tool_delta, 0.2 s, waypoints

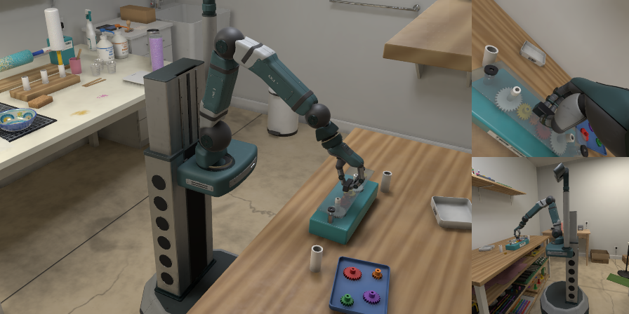R 351 805 1300, 0 100 0, 86 0 -51, 12, tips 16 34 123, 24 61 125, 6 61 124. Base. Camera 925, 0 48 88, 100 0 0

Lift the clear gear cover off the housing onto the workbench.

R500500487500500499488t503524490i498488495m499488495 B500500500
